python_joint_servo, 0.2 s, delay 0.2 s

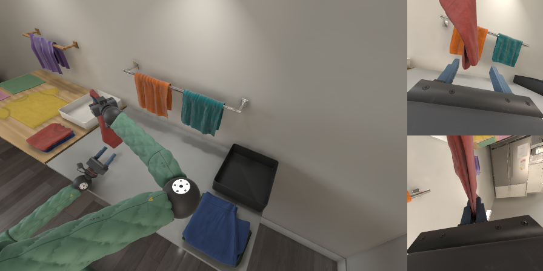R joints 87 39 -93 110 -132 2 -142, 789 101 426, 34 94 -9, -94 34 0, 7. L joints -7 -4 -17 109 -156 -13 -32, 711 37 132, 90 -13 41, -14 -99 0, 70. Torso joints 739. Base. Camera 288 -693 1011, 66 26 -70, 45 -89 9
right.servo_j([1.517, 0.675, -1.618, 1.913, -2.308, 0.035, -2.474])
right.gripper.move(0.007)
left.servo_j([-0.116, -0.063, -0.293, 1.901, -2.730, -0.222, -0.551])
left.gripper.move(0.070)
torso.move(0.739)
base.move(0.000, 0.000, 0.000)

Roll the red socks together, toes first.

right.servo_j([1.522, 0.674, -1.624, 1.909, -2.305, 0.030, -2.472])
right.gripper.move(0.004)
left.servo_j([-0.116, -0.065, -0.292, 1.899, -2.730, -0.214, -0.551])
torso.move(0.737)
